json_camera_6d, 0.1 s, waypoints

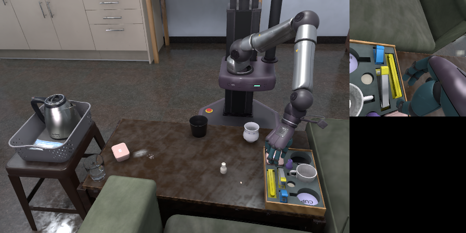R 395 161 1078, 9 80 60, -77 44 -47, 36, tips 15 21 125, 24 73 126, 6 71 126, -10 40 66, -21 39 60. Base. Camera 908, -9 -80 -59
{"arm": {"position": [0.395, 0.161, 1.078], "rotation": [0.632, 0.417, -0.654, -0.770, 0.436, -0.466], "gripper": 0.036, "thumb": [0.015, 0.021, 0.125], "index": [0.024, 0.073, 0.126], "middle": [0.006, 0.071, 0.126], "ring": [-0.010, 0.040, 0.066], "little": [-0.021, 0.039, 0.060]}, "base": [0.000, 0.000, 0.000]}

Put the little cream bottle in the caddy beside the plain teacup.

{"arm": {"position": [0.286, 0.151, 1.108], "rotation": [0.734, 0.346, -0.585, -0.673, 0.486, -0.557], "gripper": 0.024, "thumb": [0.016, 0.029, 0.124], "index": [0.024, 0.065, 0.125], "middle": [0.006, 0.066, 0.125], "ring": [-0.010, 0.040, 0.064], "little": [-0.021, 0.039, 0.058]}, "base": [0.000, 0.000, 0.000]}
